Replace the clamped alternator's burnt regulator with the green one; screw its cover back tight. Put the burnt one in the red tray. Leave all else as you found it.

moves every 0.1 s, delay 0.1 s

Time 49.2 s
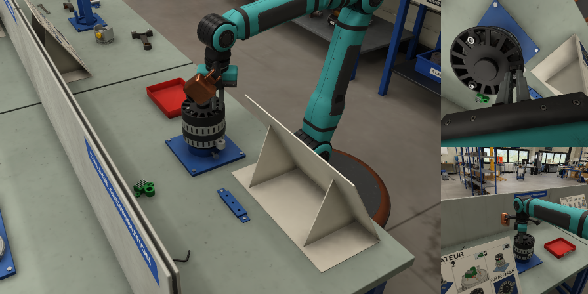C538 R495679529499600501600501505008

hold
R501499500500493500500
hold
hold
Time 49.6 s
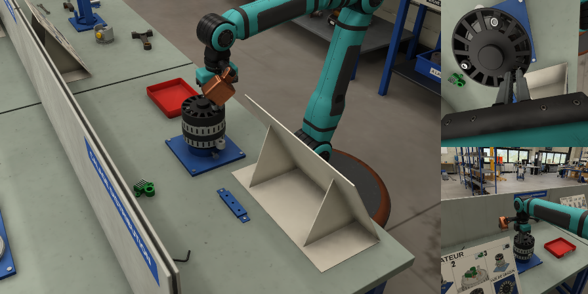C538 R495679529500600500590500543008

R501499500500523500510
R501499500500546500500
R501499500500564500500
R501499501500568500500
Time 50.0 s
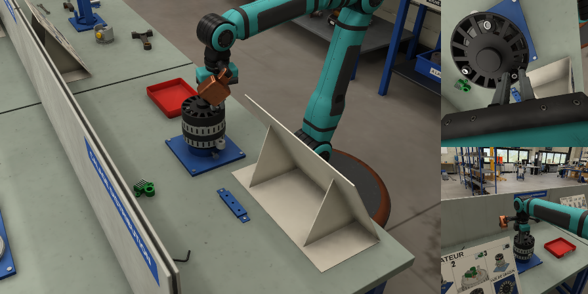C538 R495679529500600500597500523018

R501499501500568500500
R501499501500568500500
R501499500500568501500
R501499500501568501500
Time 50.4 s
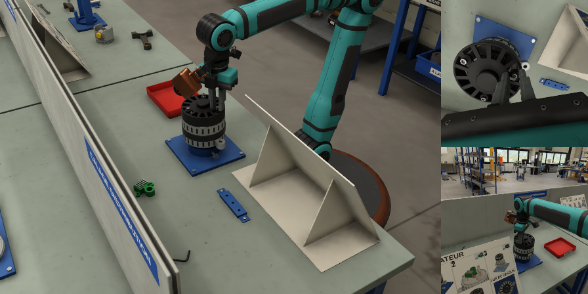C538 R495679529501600500583499444018

R501499500501568500500
R501499500500568500500
R501500500500568500500
R501499501500568500500
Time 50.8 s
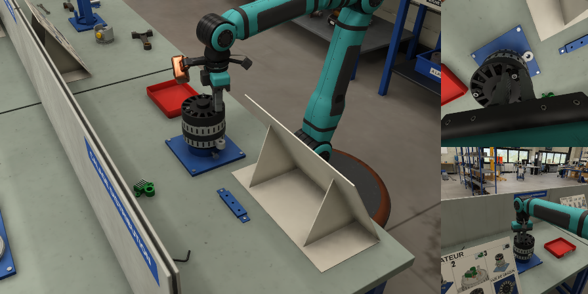C538 R495679529500600500515500401018

R501499501501568500500
R501499501501568500500
R501499500501568500500
R501499500500568500500
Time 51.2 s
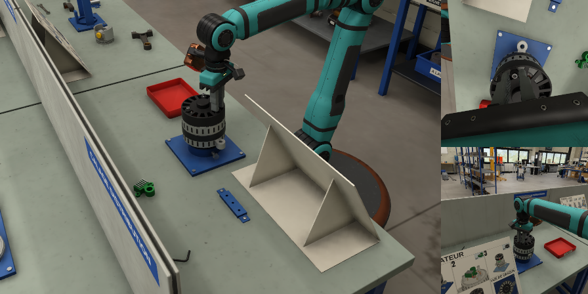C538 R495679529500600500438500422018

R501499500500568500500
R501499500500568500500
R501499500500568499500
R500499500500568499500
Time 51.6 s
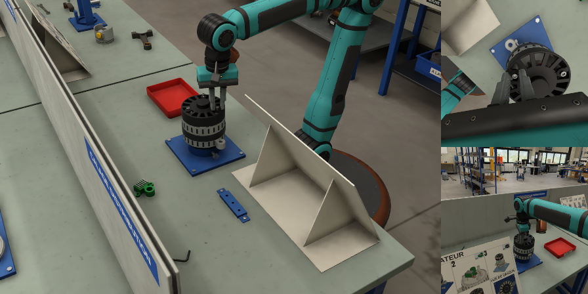C538 R495679529500600500400500492018

R500499501500564500500
R501499501500545500500
R501499501500519500482
R501499500500484500500
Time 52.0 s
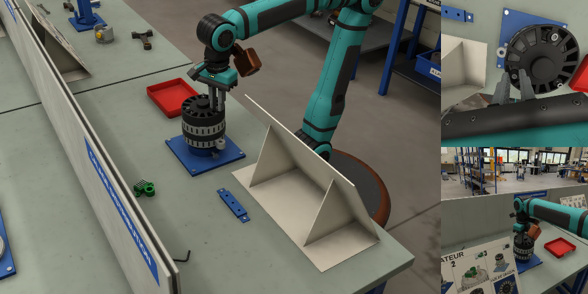C538 R495679529500600500422500562018

R501499500500456500500
R501499500499438500500
R501499500500432500500
R501499500500431500500
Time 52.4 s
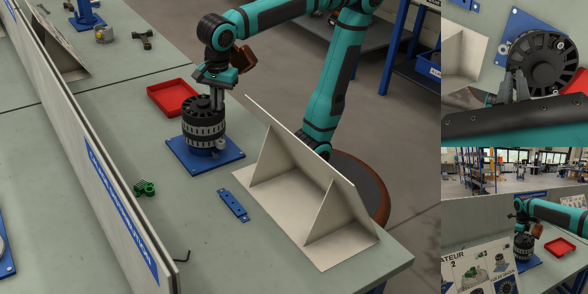C538 R495679529500600500405500531008

R501499500500432500500
R501499500500432500500
R501499500500432500500
R501499500499432500500
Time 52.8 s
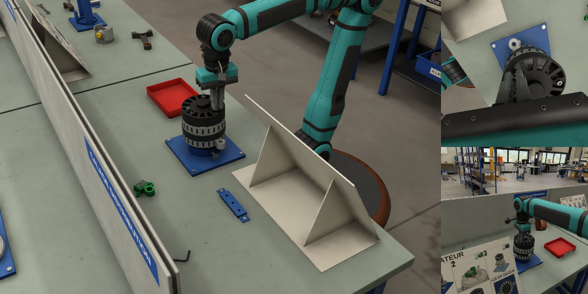C538 R495679529501600500413501451008

R501499500499432500500
R501499500499432500500
R501499500499432501500
R501499500499432500500
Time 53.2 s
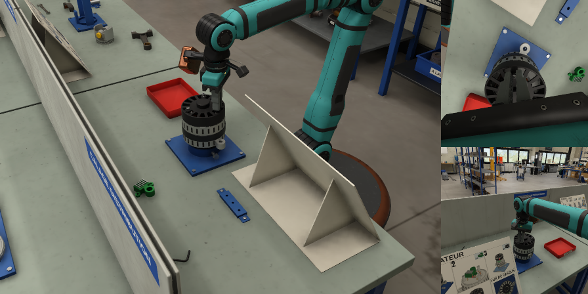C538 R495679529501600500477501403008

R501499500499432500500
R501499500499432500500
R501499501499432500500
R501499501499432500500
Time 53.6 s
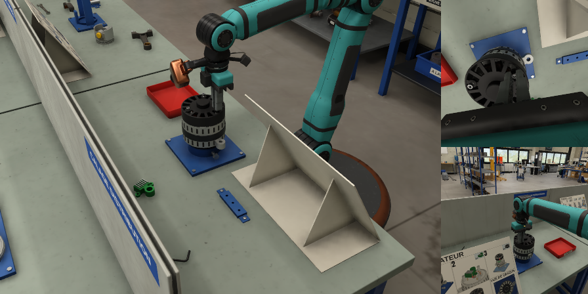C538 R495679529500600501556500417008

R501499501499432500500
R501499501500432500500
R501499501500432500500
R501499501500436500500
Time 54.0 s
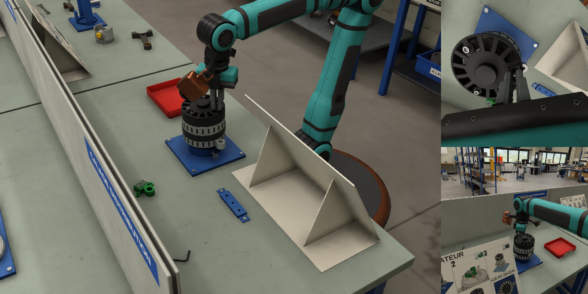C538 R495679529500600500599500485008

R501499501500455500500
hold
hold
hold
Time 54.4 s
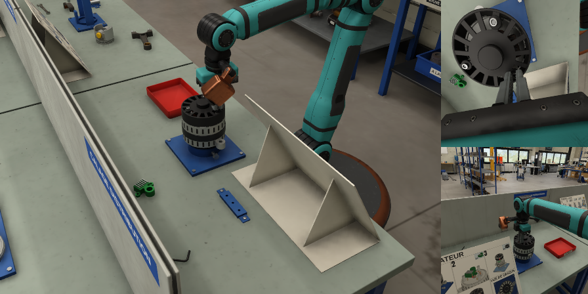C538 R495679529499600500590500543008

hold
R501500501500523500510
R501500501500545500500
R501499501500563500500
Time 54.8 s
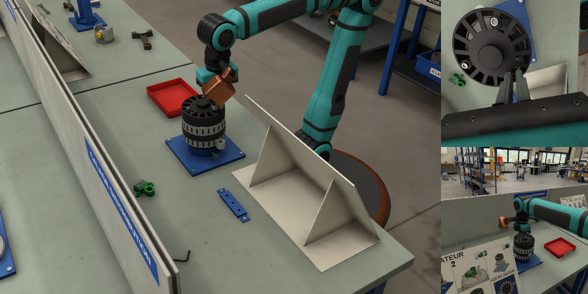C538 R495679529500600500592500538014

R501499500500567500500
R501499500500568500500
R501499500500568500500
R501499500500568500500
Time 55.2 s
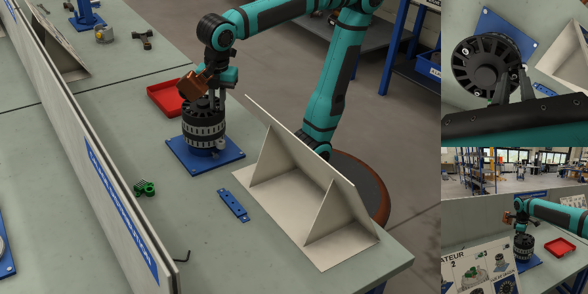C538 R495679529500600500593500463018

R501499500500568500500
R501499500501568500500
R501499501501568500500
R501499501501568500500
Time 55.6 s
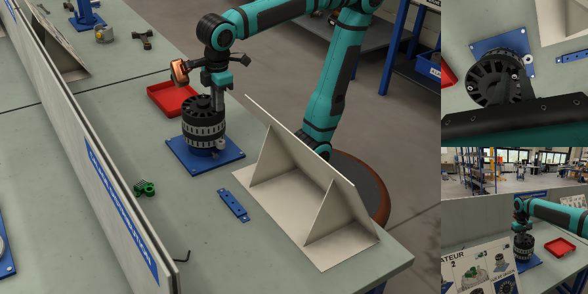C538 R495679529501600500536499407018

R501499501501568501500
R501499500501568501500
R501499500500568500500
R501499500500568500500
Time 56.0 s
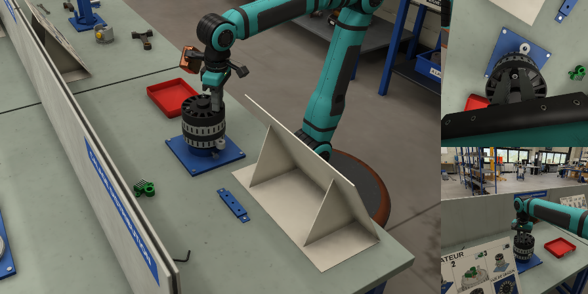C538 R495679529500600500456500410018

R501499500500568500500
R501499500500568500500
R500499500500568500500
R500499501500568499500
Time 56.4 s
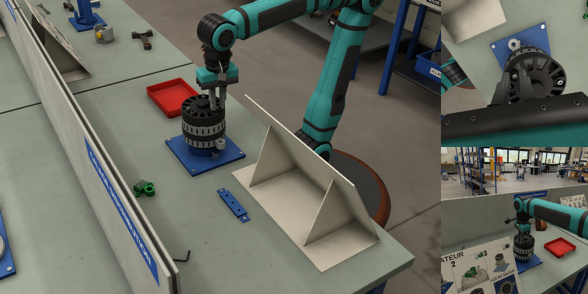C538 R495679529500600500404500472018

R501499501500568499500
R501499501500564499500
R501499500500545500500
R501499500500519500482
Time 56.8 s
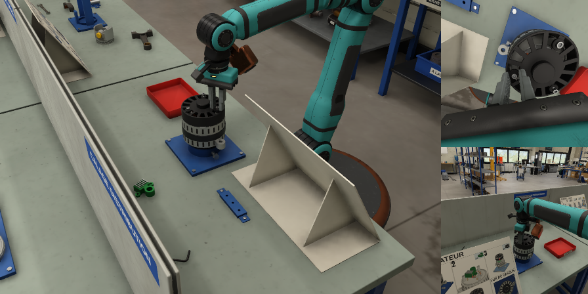C538 R495679529500600500414500550018

R501499500500484500500
R501499501500456500500
R501499501500439500500
R501499501500433500500
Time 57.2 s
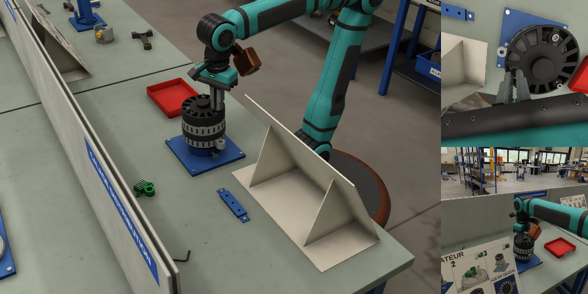C538 R495679529500600500413500549008

R501499501500432500500
R501499501500431500500
R501499501500432500500
R501499501500432501500
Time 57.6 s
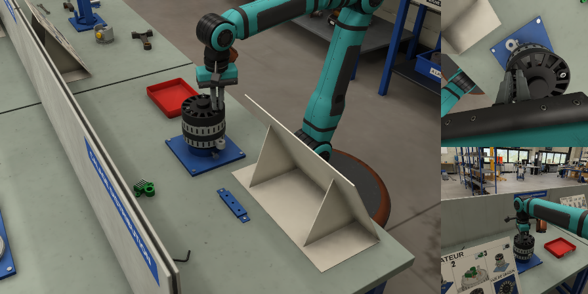C538 R495679529501600500405501470008

R501499500500432501500
R501499500499432501500
R501499500500432500500
R501499501499432500500
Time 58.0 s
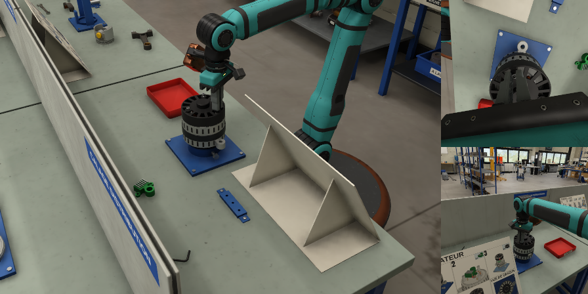C538 R495679529500600500457501409008

R501499501499432500500
R501499501499432500500
R501499500500432500500
R501499500500432500500
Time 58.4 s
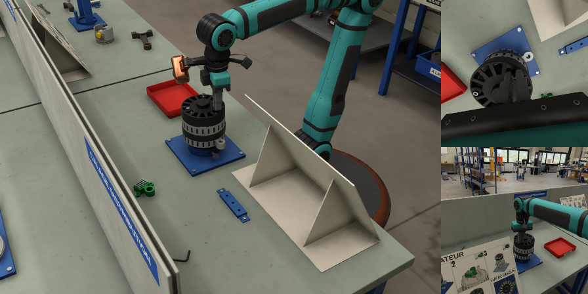C538 R495679529500600500537500407008

R501499500499432500500
R501499500499432500500
R501499500499432500500
R501499500500432499500
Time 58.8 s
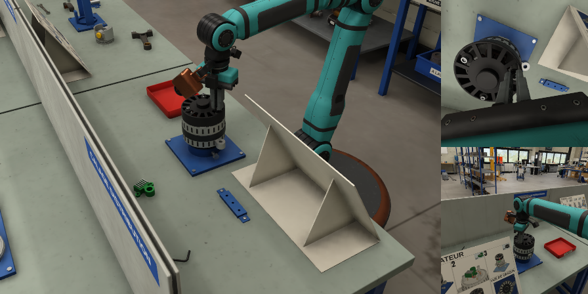C538 R495679529500600501593501464008

R501499500500436499500
R501499500500455499500
hold
hold
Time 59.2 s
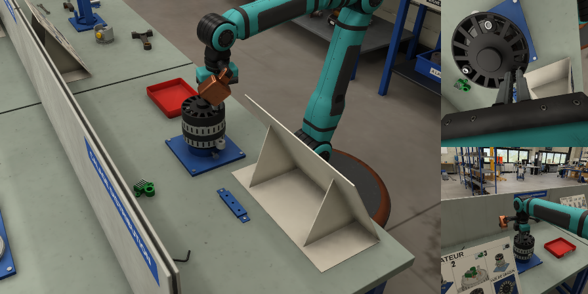C538 R495679529500600501593500538008

R501499500499499500500
hold
hold
R501499500500523500510
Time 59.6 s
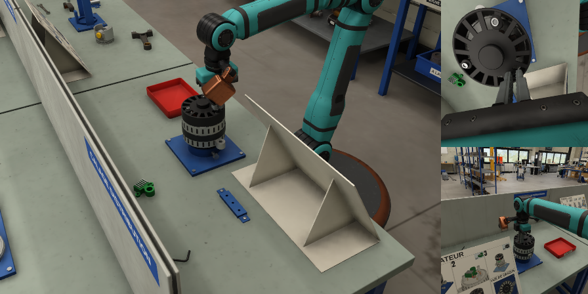C538 R495679529500600500590500543008

R501499500500546500500
R501500500500563500500
R501499501500567500500
R501499501500568500500
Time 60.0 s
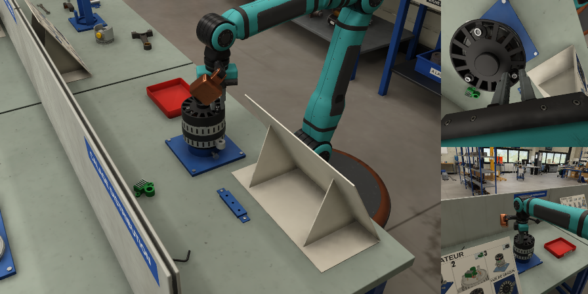C538 R495679529500600500600500502018

R501499501500568500500
R501499500500568500500
R501499500501568500500
R501499500501568500500
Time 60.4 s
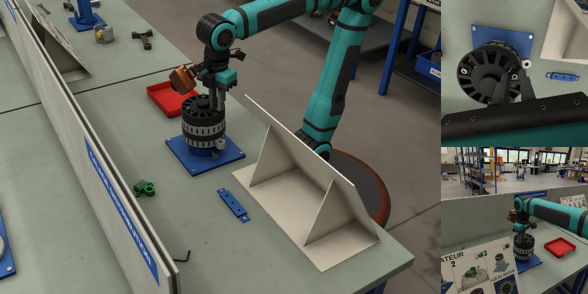C538 R495679529501600500570499429018

R501499500501568501500
R501499500501568501500
R501499501501568500500
R501499501500568500500
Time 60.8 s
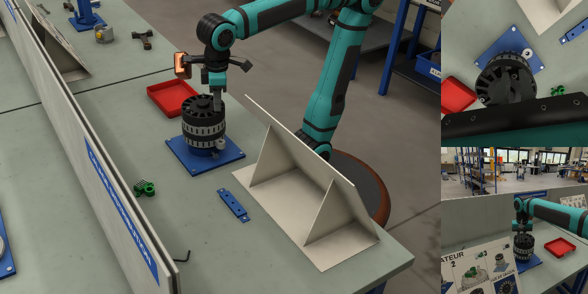C538 R495679529500600500495500400018

R501499501500568500500
R501499500500568500500
R501499500500568500500
R500499500500568500500
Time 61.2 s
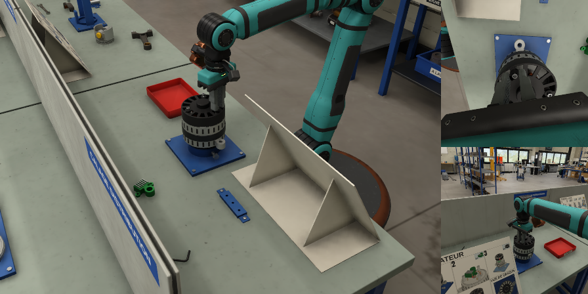C538 R495679529500600500423500436018

R501499500500568500500
R501499500500568499500
R501499500500568499500
R501499501500564499500
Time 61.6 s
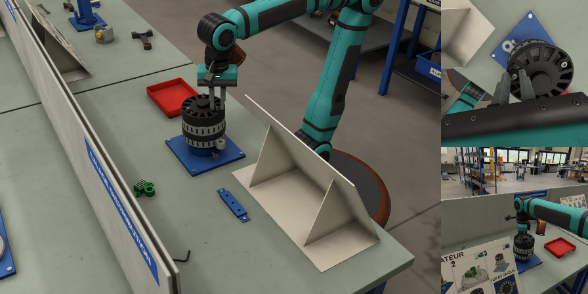C538 R495679529499600500401500513018

R501499501500545500500
R501499501500519500482
R501499500500484500500
R501499500500456500500
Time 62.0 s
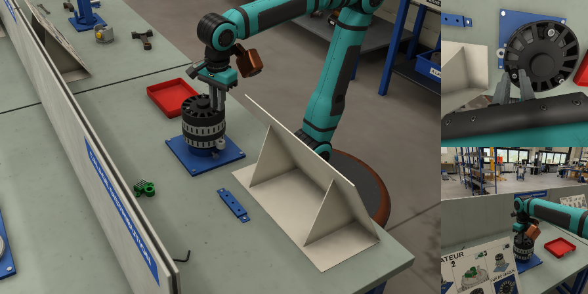C538 R495679529500600500425500566009

R501499500500439500500
R501499500500433500500
R501499500500432500500
R501499500500431500500
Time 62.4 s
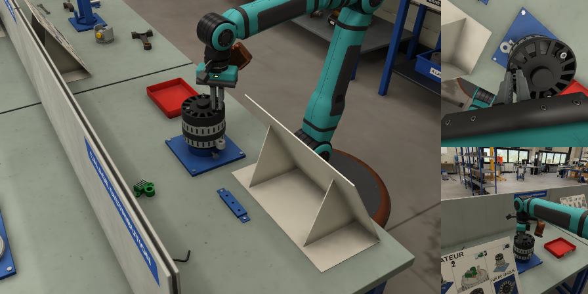C538 R495679529500600500401500511008

R501499500500432500500
R501499500500432500500
R501499500500432500500
R501499500499432500500
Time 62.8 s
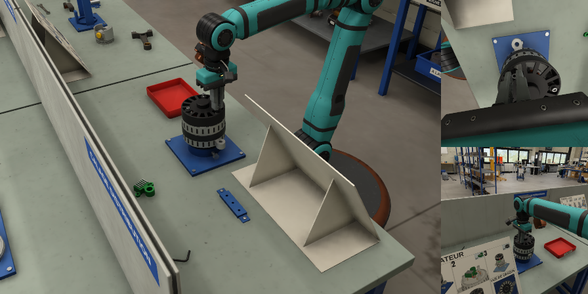C538 R495679529500600500425501434008

R501499500499432500500
R501499500499432500500
R501499500499432500500
R501499500499432500500
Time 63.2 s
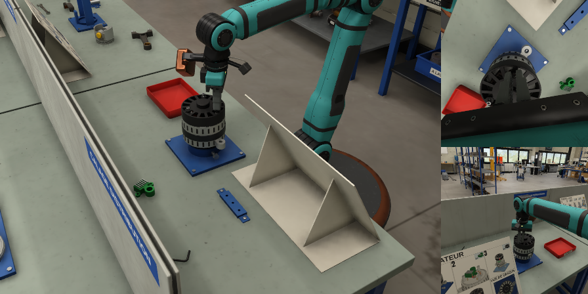C538 R495679529500600501497501400008

R501499500499432500500
R501499501499432500500
R501499501499432500500
R501499501499432500500
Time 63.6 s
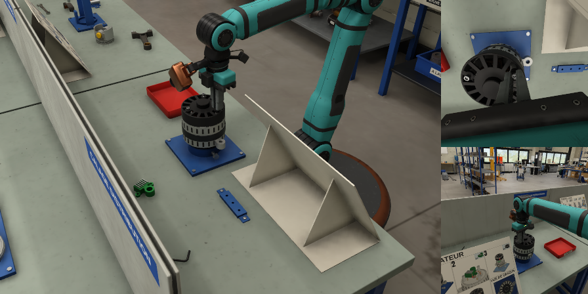C538 R495679529500600501571500430008

R501499501499432500500
R501499501500432500500
R501499501500436500500
R501499501500455500500
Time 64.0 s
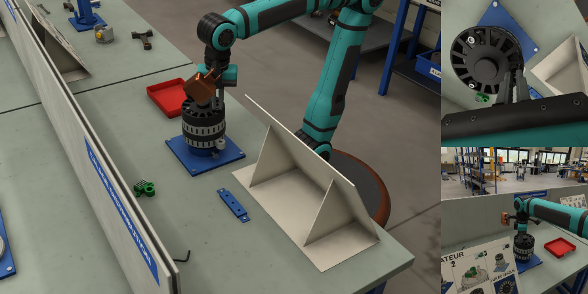C538 R495679529500600500600500505008

R501499501500477499500
hold
hold
hold
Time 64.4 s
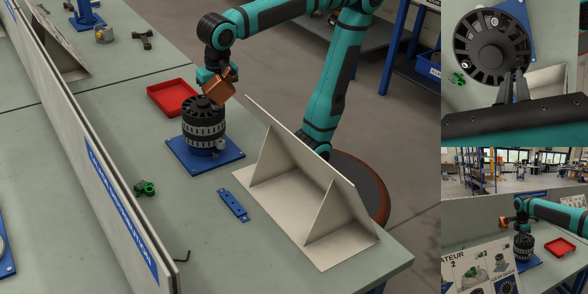C538 R495679529500600500590500543008

R501499501500523500510
R501499501500547500500
R501499500500565500500
R501499500501569500500
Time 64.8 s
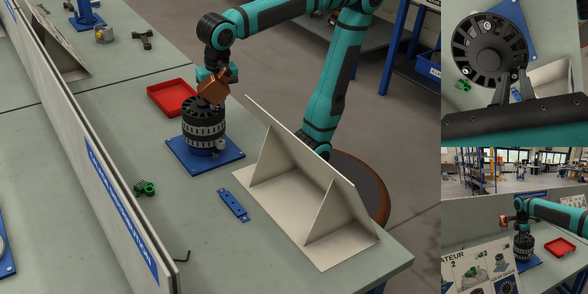C538 R495679529500600500598500522018

R501499500501569500500
R501499501501569501500
R501499500500569501500
R501499500500569501500
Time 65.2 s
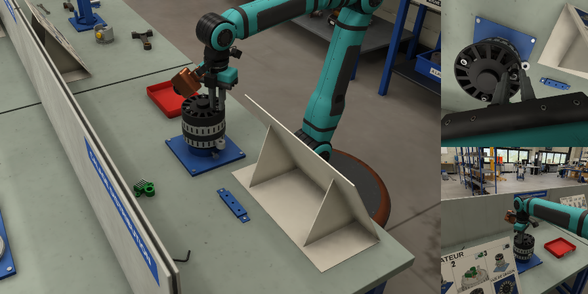C538 R495679529501600500582500443018

R501499500500569500500
R501499501500569500500
R501499501501569500500
R501499500501569500500
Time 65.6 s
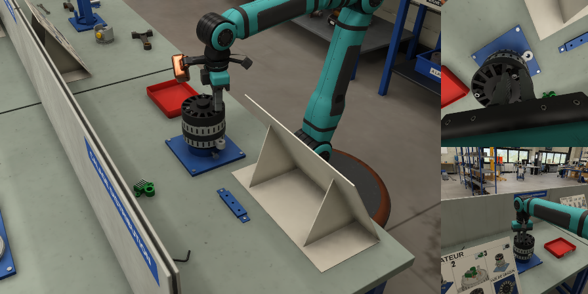C538 R495679529500600500512500401018

R501499500501569500500
R500499500500569500500
R501499501500569500500
R501499500500569500500
